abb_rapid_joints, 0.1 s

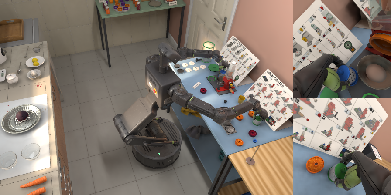R joints 85 64 -84 65 -111 58 -148, 591 -549 56, 0 0 -100, 90 -44 0, 48, tips 15 14 124, 24 78 125, 6 77 126, -10 40 65, -22 39 59. L joints 86 7 -81 46 70 -58 18, 692 14 66, 1 0 -100, -92 39 0, 46, tips 16 -15 124, 24 -76 125, 6 -75 125, -10 -43 56, -22 -42 51. Torso joints 267. Base. Camera -753 -1244 1569, 32 62 -72, 89 -45 0
T_ROB_R: MoveAbsJ [84.8,64.2,-83.8,64.6,-111.3,57.8,-148.0], vmax, fine, tool0;
T_ROB_R: g_MoveTo 48.3;
T_ROB_R: Set_thumb [15.3,13.9,124.3];
T_ROB_R: Set_index [23.8,77.6,125.5];
T_ROB_R: Set_middle [5.9,77.0,125.7];
T_ROB_R: Set_ring [-10.0,40.1,65.5];
T_ROB_R: Set_little [-21.6,38.9,59.3];
T_ROB_L: MoveAbsJ [86.2,6.6,-80.7,45.5,70.0,-57.8,18.0], vmax, fine, tool0;
T_ROB_L: g_MoveTo 46.0;
T_ROB_L: Set_thumb [16.0,-14.6,124.4];
T_ROB_L: Set_index [23.6,-76.0,125.3];
T_ROB_L: Set_middle [6.4,-75.2,125.0];
T_ROB_L: Set_ring [-10.1,-42.7,55.6];
T_ROB_L: Set_little [-21.7,-41.6,51.3];
Set_torso [266.8];
Set_base [0.0,0.0,0.0];

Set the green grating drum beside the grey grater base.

T_ROB_R: g_MoveTo 31.1;
T_ROB_R: Set_thumb [17.3,44.0,117.4];
T_ROB_R: Set_index [22.7,64.1,123.4];
T_ROB_R: Set_middle [5.9,64.1,121.6];
T_ROB_R: Set_ring [-9.9,40.1,61.9];
T_ROB_R: Set_little [-20.5,40.1,55.8];
T_ROB_L: MoveAbsJ [86.0,6.6,-80.7,45.6,69.9,-57.6,18.0], vmax, fine, tool0;
T_ROB_L: g_MoveTo 31.4;
T_ROB_L: Set_thumb [17.5,-44.2,117.4];
T_ROB_L: Set_index [21.8,-60.7,122.2];
T_ROB_L: Set_middle [6.2,-60.3,120.3];
T_ROB_L: Set_ring [-10.2,-43.0,55.2];
T_ROB_L: Set_little [-21.3,-41.5,51.3];
